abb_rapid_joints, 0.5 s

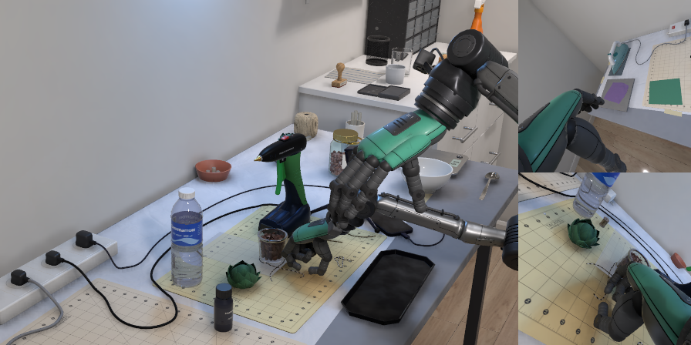R joints -9 35 39 103 27 -67 21, 391 -609 8, 2 -2 -100, 74 -67 3, 7, tips 17 32 106, 18 63 108, 7 43 74, -10 40 66, -21 39 60. L joints 128 11 -79 88 -100 98 -105, 492 -71 412, 0 0 -100, -100 0 0, 96, tips 15 12 123, 21 -106 124, 4 -106 125, -13 -107 122, -28 -104 102. Torso joints 194. Camera 896 776 831, -26 -89 -38, -96 26 3
T_ROB_R: MoveAbsJ [-8.8,34.5,38.6,102.7,26.9,-67.3,20.5], vmax, fine, tool0;
T_ROB_R: g_MoveTo 6.6;
T_ROB_R: Set_thumb [17.5,31.6,106.1];
T_ROB_R: Set_index [17.7,63.0,107.7];
T_ROB_R: Set_middle [6.6,43.4,73.8];
T_ROB_R: Set_ring [-9.7,40.2,65.8];
T_ROB_R: Set_little [-21.3,39.0,59.8];
T_ROB_L: MoveAbsJ [127.8,11.3,-79.4,87.6,-100.2,98.1,-105.4], vmax, fine, tool0;
T_ROB_L: g_MoveTo 96.0;
T_ROB_L: Set_thumb [15.0,12.0,123.1];
T_ROB_L: Set_index [21.1,-105.7,124.2];
T_ROB_L: Set_middle [4.0,-106.2,125.3];
T_ROB_L: Set_ring [-12.6,-106.9,121.5];
T_ROB_L: Set_little [-28.2,-104.4,102.2];
Set_torso [194.1];

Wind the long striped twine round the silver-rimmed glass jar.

T_ROB_R: MoveAbsJ [-8.6,34.0,37.7,101.2,26.3,-65.5,20.3], vmax, fine, tool0;
T_ROB_R: g_MoveTo 6.9;
T_ROB_R: Set_thumb [17.4,31.7,106.2];
T_ROB_R: Set_index [17.1,63.6,108.2];
T_ROB_R: Set_middle [6.6,43.5,74.0];
T_ROB_R: Set_ring [-9.8,40.5,65.2];
T_ROB_R: Set_little [-20.9,39.3,59.1];
